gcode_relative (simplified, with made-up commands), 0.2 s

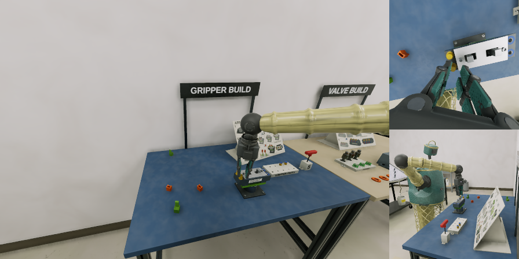R 612 -242 151, -1 1 -100, -36 -93 0, 22. Base. Camera 143 -3 559, 92 -3 -39, -3 -100 0

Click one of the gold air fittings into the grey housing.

G91 G1 X22.0 Y-38.5 Z15.1 A-0.5 B0.0 C-6.7 S25.6
